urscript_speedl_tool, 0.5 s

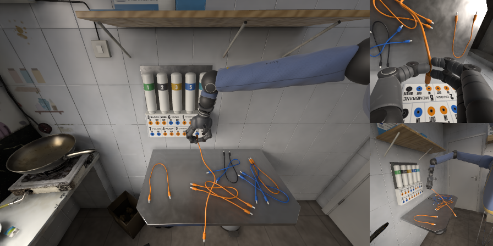R 66 491 617, -14 99 9, -99 -14 -8, 0, tips 0 -14 159, 15 8 161, -15 9 160. Base. Head 7 31. Camera 779, 0 52 86, 100 0 0

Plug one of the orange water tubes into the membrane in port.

speedl(in_tool([-0.129, 0.004, 0.128, -0.01, -0.01, 0.00]), a=5)
rq_move(254)
set_thumb([0.000, 0.000, 0.000])
set_index([0.000, 0.000, 0.000])
set_middle([0.000, 0.000, 0.000])
set_base([0.000, 0.000, 0.000])
set_head([0.00, 0.00])
